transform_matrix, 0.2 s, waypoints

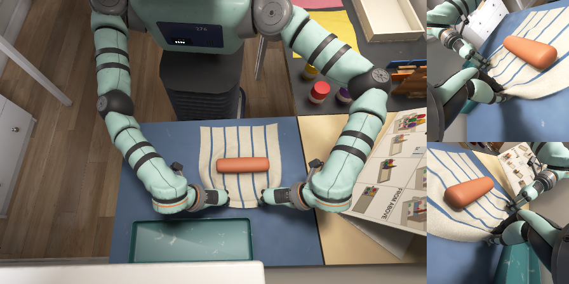R 610 129 790, 0 1 -100, -13 99 1, 0, tips 13 33 106, 18 43 106, 4 42 106. L 591 272 791, 0 -1 -100, -13 99 -1, 0, tips 12 -32 106, 18 -43 106, 4 -45 106. Base. Camera 719 161 1471, -39 -9 -92, -12 99 -4
right matrix: -0.991 -0.133 0.002 0.610 -0.133 0.991 0.008 0.129 -0.003 0.008 -1.000 0.790; gripper: 0.000; thumb: 0.013 0.033 0.106; index: 0.018 0.043 0.106; middle: 0.004 0.042 0.106
left matrix: -0.991 -0.135 0.004 0.591 -0.135 0.991 -0.011 0.272 -0.003 -0.012 -1.000 0.791; gripper: 0.000; thumb: 0.012 -0.032 0.106; index: 0.018 -0.043 0.106; middle: 0.004 -0.045 0.106
base: 0.000 0.000 0.000

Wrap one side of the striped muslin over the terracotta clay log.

right matrix: -0.991 -0.133 0.000 0.602 -0.133 0.991 0.009 0.126 -0.001 0.009 -1.000 0.804; thumb: 0.014 0.054 0.097; index: 0.016 0.030 0.100; middle: 0.004 0.035 0.103
left matrix: -0.991 -0.134 0.003 0.583 -0.134 0.991 -0.012 0.271 -0.001 -0.012 -1.000 0.806; thumb: 0.012 -0.038 0.104; index: 0.018 -0.041 0.105; middle: 0.004 -0.039 0.105
